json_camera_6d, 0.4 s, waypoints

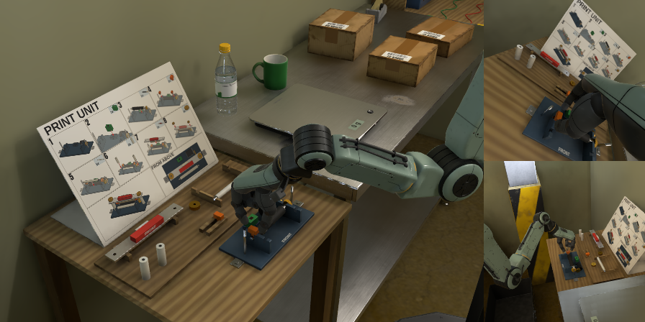R 25 132 1196, 1 83 56, -79 -33 51, 15, tips 19 33 149, 20 80 150, 8 54 77, -13 51 69. Base. Camera 813, -2 -83 -56
{"arm": {"position": [0.025, 0.132, 1.196], "rotation": [-0.610, 0.454, -0.650, -0.792, -0.334, 0.511], "gripper": 0.015, "thumb": [0.019, 0.033, 0.149], "index": [0.020, 0.080, 0.150], "middle": [0.008, 0.054, 0.077], "ring": [-0.013, 0.051, 0.069]}, "base": [0.000, 0.000, 0.000]}

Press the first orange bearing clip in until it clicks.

{"arm": {"position": [0.047, 0.135, 1.185], "rotation": [-0.589, 0.461, -0.664, -0.808, -0.312, 0.500], "gripper": 0.014, "thumb": [0.019, 0.033, 0.149], "index": [0.020, 0.080, 0.150], "middle": [0.008, 0.052, 0.087], "ring": [-0.013, 0.049, 0.078]}, "base": [0.000, 0.000, 0.000]}
